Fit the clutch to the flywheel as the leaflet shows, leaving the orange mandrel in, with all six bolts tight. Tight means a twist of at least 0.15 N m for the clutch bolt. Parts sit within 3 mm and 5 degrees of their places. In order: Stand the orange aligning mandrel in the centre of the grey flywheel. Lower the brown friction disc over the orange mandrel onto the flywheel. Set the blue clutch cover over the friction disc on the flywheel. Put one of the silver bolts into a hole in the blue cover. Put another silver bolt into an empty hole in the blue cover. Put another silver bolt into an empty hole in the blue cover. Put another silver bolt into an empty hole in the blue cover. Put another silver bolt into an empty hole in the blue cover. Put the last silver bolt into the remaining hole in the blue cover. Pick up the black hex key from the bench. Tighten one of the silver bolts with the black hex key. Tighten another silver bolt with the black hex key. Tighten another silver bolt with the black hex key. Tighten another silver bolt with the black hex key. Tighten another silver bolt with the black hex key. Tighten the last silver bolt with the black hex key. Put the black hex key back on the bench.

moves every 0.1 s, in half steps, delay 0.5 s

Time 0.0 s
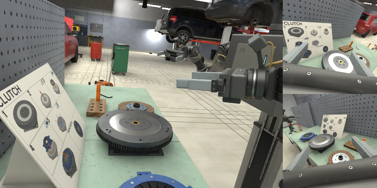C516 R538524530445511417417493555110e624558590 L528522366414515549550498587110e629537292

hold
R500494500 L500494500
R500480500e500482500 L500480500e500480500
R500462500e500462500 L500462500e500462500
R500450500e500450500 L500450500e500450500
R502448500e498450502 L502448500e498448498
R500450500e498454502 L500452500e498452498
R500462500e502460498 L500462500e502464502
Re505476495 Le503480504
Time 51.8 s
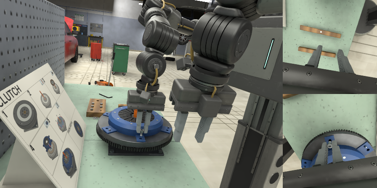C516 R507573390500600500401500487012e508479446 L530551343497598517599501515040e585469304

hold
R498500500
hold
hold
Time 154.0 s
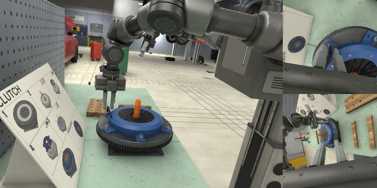C516 R501523513475558423485576563024e575485598 L473573431498600504595500530017e514481386

hold
hold
hold
L500496500
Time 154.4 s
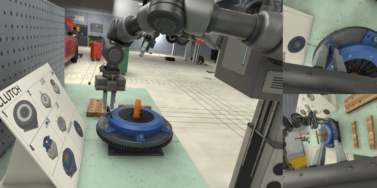C516 R501523513475558423485576563024e575485598 L473573430498600503595500531017e514481386

L500488500
L500474500500498500500
L500458500500492500500
L499454482500484498500
L494460452498474498500
L494474422498468498500
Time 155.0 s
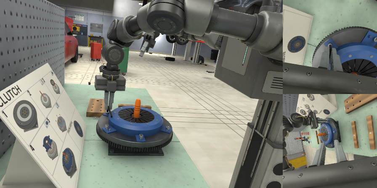C516 R501523513475558423485576563024e575485598 L473573430498600503595500531005e514481386

L500488400498464498500
L515498392498464498500
L531500399498466498500
L535506421498472498500
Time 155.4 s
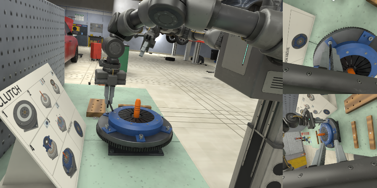C516 R501523513475558423485577563024e575485598 L473566430499600503593500536005e515477385

L528520450498482498500
L514528477498492498500
L503520493
L500508500
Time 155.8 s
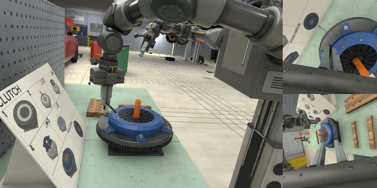C516 R501523513475558423485577563024e575485598 L473563412499600501582500557005e516475369

L500502500
hold
hold
hold
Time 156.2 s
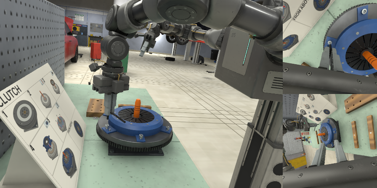C516 R501523513475558423485576563024e575485598 L479566400500600500573500568005e517477357

L500508500
L502514500
L502516500
L502512500
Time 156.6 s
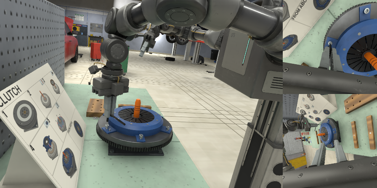C516 R501523513475558423485576563024e575485598 L479568400500600500573500568005e517478357

L500508500
L500506500
L500508500
L500508500
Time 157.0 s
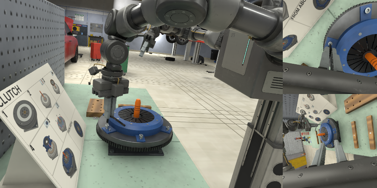C516 R501523513475558423485576563024e575485598 L479569400500600500573500568005e517478357

L500506500
hold
hold
L502502500500498500510
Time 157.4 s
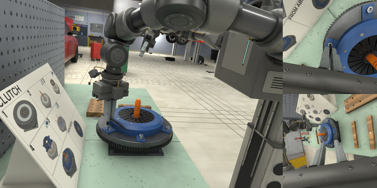C516 R501523513475558423485576563024e575485598 L479571400500600500573500568005e517480357

L502502500500498500507
hold
hold
L493498505
L481496518
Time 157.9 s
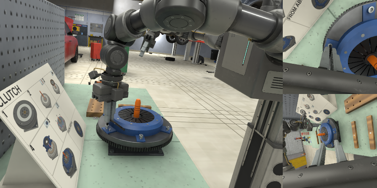C516 R501523513475558423485576563024e575485598 L479572400500600500573500568005e517481358

L471494530
L468496536
L473496529
L487498517
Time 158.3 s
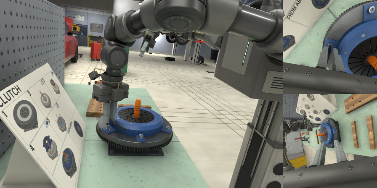C516 R501523513475558423485576563024e575485598 L479573400500600500573500569012e517481357

hold
hold
hold
L524500512513502506488
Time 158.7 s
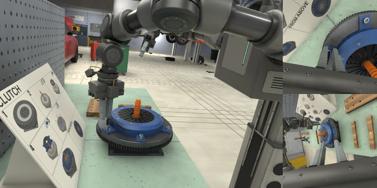C516 R501523513475558423485576563024e575485598 L474572405500600500573500569012e515481365

L551500523524502510500e515498416
L568498504520500498500e518498418
L565498476509500484500
L546502459498502478500
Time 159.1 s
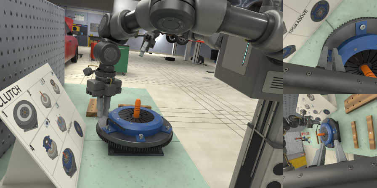C516 R501523513475558423485576563024e575485598 L472571407500600500573500569012e515481368

L524504455493504481500
L507502458489506486500
L497500462488506490500
L487500462485506497500
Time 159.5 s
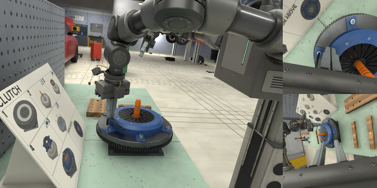C516 R501523513475558423485577563024e575485598 L480571409497599510573495568000e517481356

L477500463482506501500
L462500468481506505500
L449500479482506511500
L442502494485506517500
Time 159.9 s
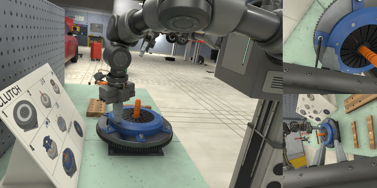C516 R501523513475558423485577563024e575485598 L487572401510599507574488567000e518481353

L445502512490506522500
L455502530498506523500
L467500544508506521500
L483500554515506518500
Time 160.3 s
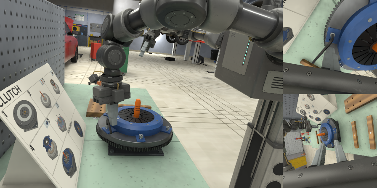C516 R501523513475558423485576563024e575485598 L482572394511599495576495565000e517479359

L498498555519506513500
L504498536514504508500
L503498516
hold
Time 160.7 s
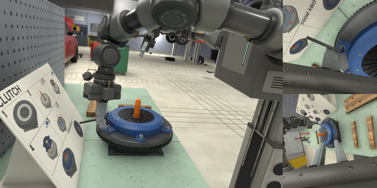C516 R501523513475558423485576563024e575485598 L472572395497599488578509561000e515479366

hold
L512498512506502499500
L529498523513504496500
L549498526519506491500
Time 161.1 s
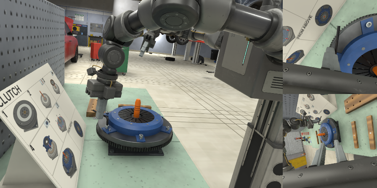C516 R501523513475558423485576563024e575485598 L470572405488599498580511559000e516480364

L562498517517506483500
L572500485510506474500
L568500451499506470500
L537500422483506475500
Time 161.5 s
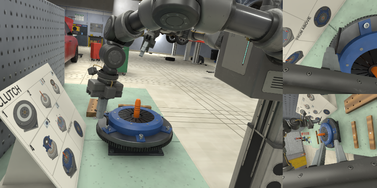C516 R501523513475558423485576563024e575485598 L470572406487599500580510559000e516480363

L494500410473506485500
L447502428469506499500
L416502462472506515500
L409502514485506527500
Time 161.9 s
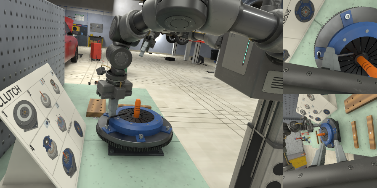C516 R501523513475558423485576563024e575485598 L482572409498599511583495556000e517481355

L425500556500506533500e494496544
L468500585517506527500
L512496591527506515500
L557496571532508498500
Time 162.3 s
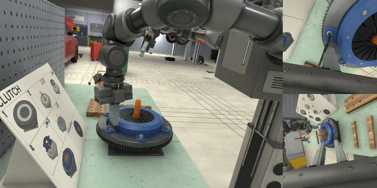C516 R501523513475558423485576563024e575485598 L483572393510599496584494554000e517479357

L583498534527508483500
L588500482513506473500
L571500441499506470500
L529500414481506475500
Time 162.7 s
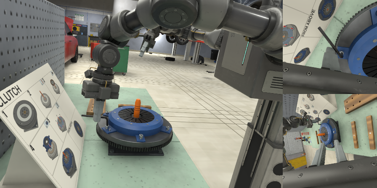C516 R501523514475558423485577563024e575485598 L469572401491599493586511551000e515478367

L486500409471506485500
L440502436470506503500
L412502473475506519500
L412502522489506528500
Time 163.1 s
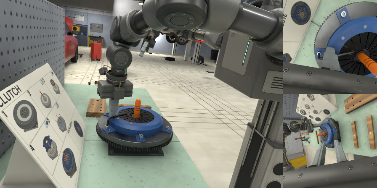C516 R501523513475558423485576563024e575485598 L483572409499599510588496547000e517479356

L432500561504506532500
L477498585519506525500
L522496588529506513500
L564496564530506495500e509498450
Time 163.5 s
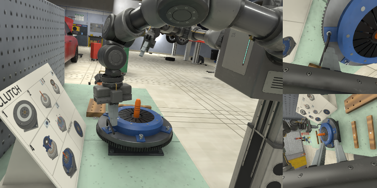C516 R501523513475558423485576563024e575485598 L482572393509599495589494545000e517477359

L587498523525506479500
L585498475511506470500
L565500433494506468500
L521500411480506477500
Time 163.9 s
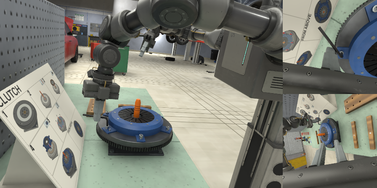C516 R501523513475558423485576563024e575485598 L469572402491599495590511541000e515478366

L476502411470506489500
L433502441471506507500
L411502481475506521500
L416502531491506530500
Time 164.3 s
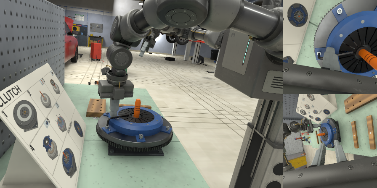C516 R501523513475558423485576563024e575485598 L483572408500599511592496538000e518478356

L439500568506506532500
L485498588522506522500
L530496586530506509500
L571496554531506492500
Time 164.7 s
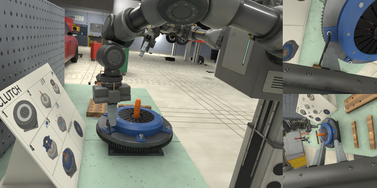C516 R501523513475558423485576563024e575485598 L481572392509599494593494536000e517476360

L590498514522506478500
L585500466507508468500
L561500432493506471500e510484474
L522500429484504491500e509478482
